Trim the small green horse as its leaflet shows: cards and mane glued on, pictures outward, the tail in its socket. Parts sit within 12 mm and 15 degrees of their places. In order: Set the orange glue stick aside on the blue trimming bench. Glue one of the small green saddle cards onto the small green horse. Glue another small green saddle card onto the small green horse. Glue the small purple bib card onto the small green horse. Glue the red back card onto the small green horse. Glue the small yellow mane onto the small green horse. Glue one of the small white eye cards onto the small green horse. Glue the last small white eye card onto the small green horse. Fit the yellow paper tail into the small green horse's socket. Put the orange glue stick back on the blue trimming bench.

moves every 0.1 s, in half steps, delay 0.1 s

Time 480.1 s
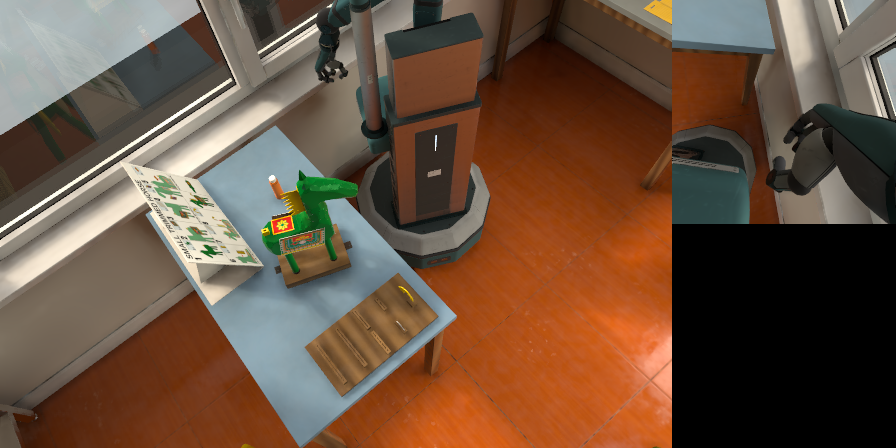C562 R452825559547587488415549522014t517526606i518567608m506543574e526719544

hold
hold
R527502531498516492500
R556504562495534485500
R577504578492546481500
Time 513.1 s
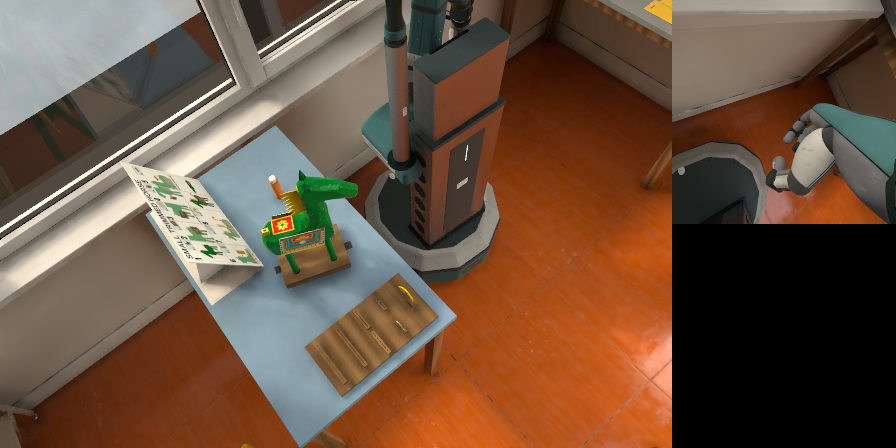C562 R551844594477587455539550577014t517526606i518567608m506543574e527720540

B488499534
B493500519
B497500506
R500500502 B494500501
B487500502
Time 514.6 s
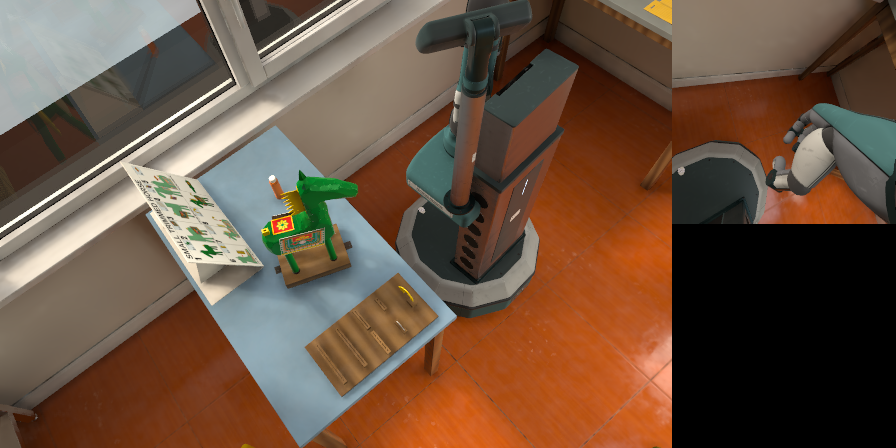C562 R574844557484587453528550582014t517526606i518567608m506543574e556720502

B430499509
B430499509
B430499509
B432500509
B436500509
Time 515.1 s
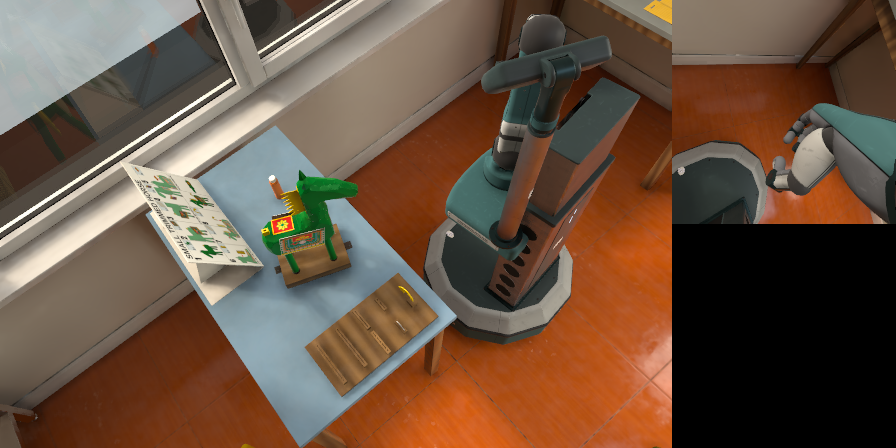C562 R598844530486587452525550583014t517526606i518567608m506543574e582720474

R500500500 B440499510
B445499509
B450500506
B456500505
B463500506
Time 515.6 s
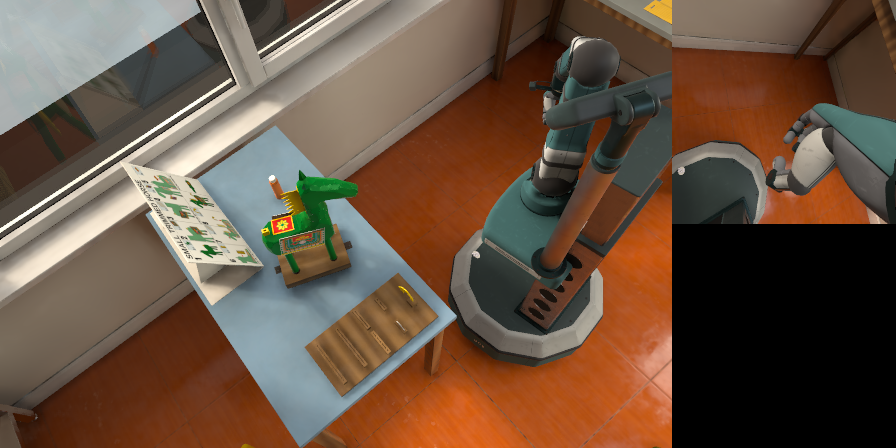C562 R617844508487587452522550584014t517526606i518567608m506543574e604720451

B470500505
B478500504
B486500503
hold
hold
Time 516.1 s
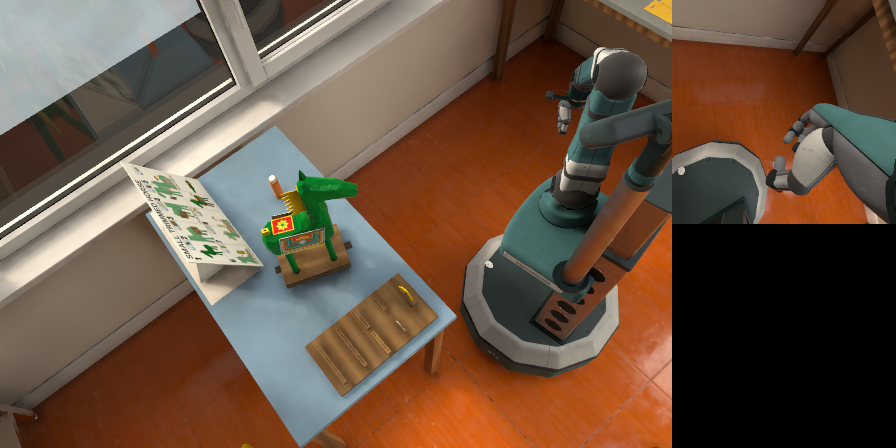C562 R626844500488587452521550584014t517526606i518567608m506543574e614720441

hold
hold
hold
R487524488495516503500t499493500i499507499 B500500500
R472552475487534507500
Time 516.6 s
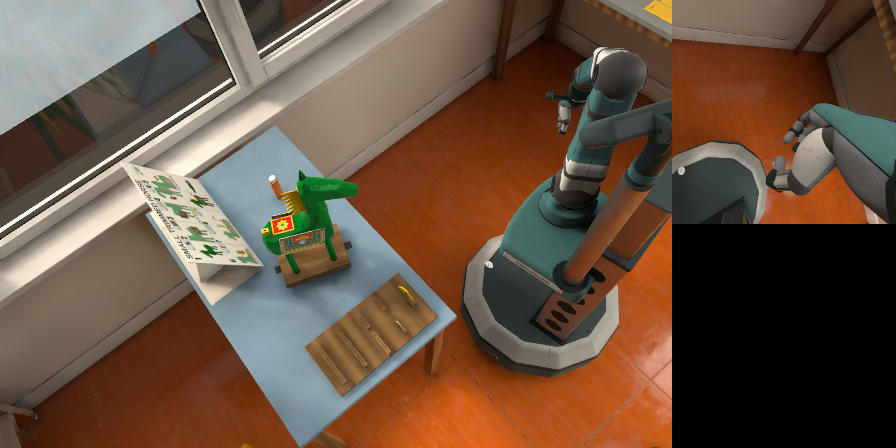C562 R625845500487586451522550583014t517526606i517568608m506543574e614720441

R463570467483546508500i499506500
R458576462481554506500
R455582458478556502500
R454584456478556500500
R454586452479556496500
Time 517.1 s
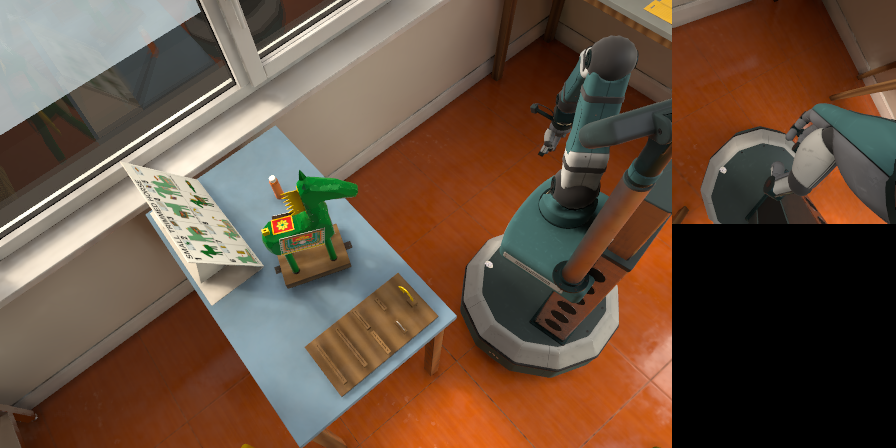C562 R613865489459576449553565554024t516519606i516575608m506543574e616725458

R453588450478554492500
R453588448479552488500
R452590444480550484500
R451590441483546479500
R453588438487542474500
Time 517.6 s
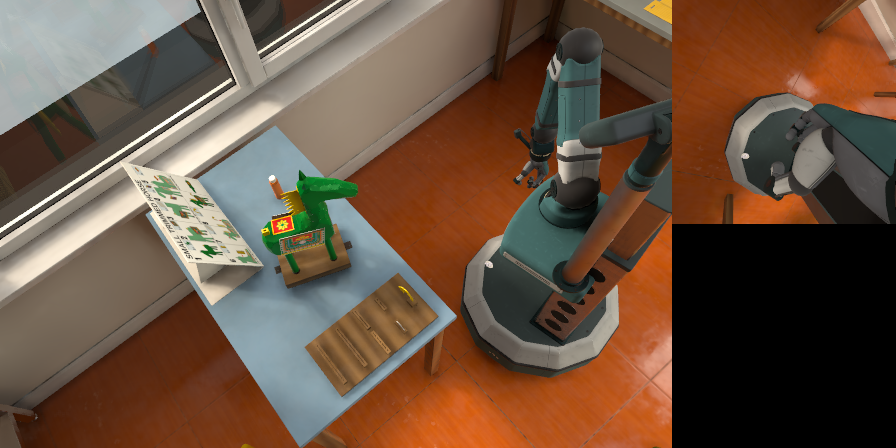C562 R599890475444572459576564508024t516519606i516575608m506543574e609742484

R454588436490536471500
R458588435494530469500
R459588437497526464500
R459586439500522459500
R460580443506516458500
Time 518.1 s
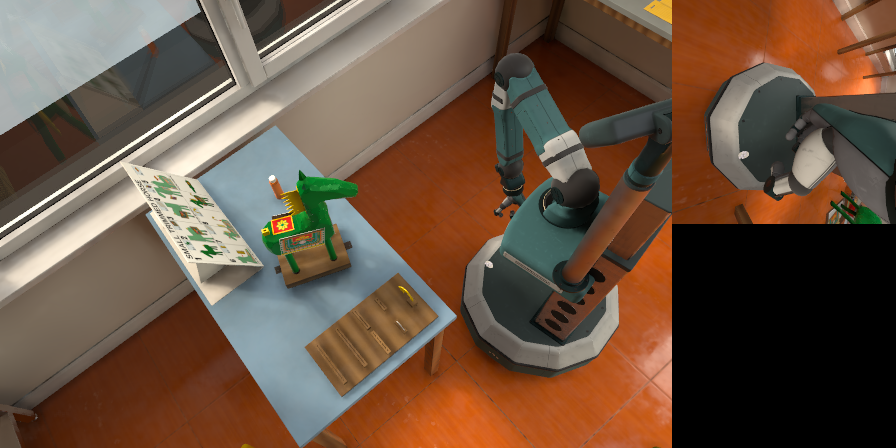C562 R587915458457585468590538479024t516519606i516575608m506543574e578769496

R461576447512512459500
R463576450517506462500
R468580455519504465500
R476586462519502472500
R486590470516500480500
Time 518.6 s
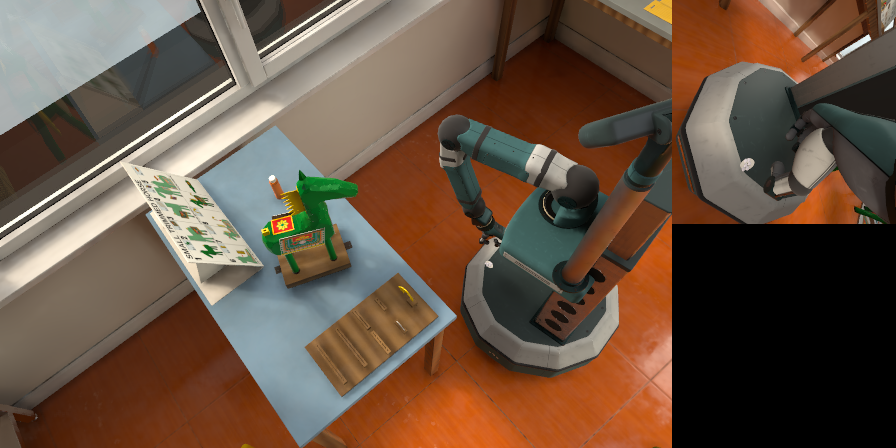C562 R578938445489598484597506475024t516519606i516575608m506543574e539795470

R494580483510500490500
R500564492505500495500
R501548496
R502536498
R502518500
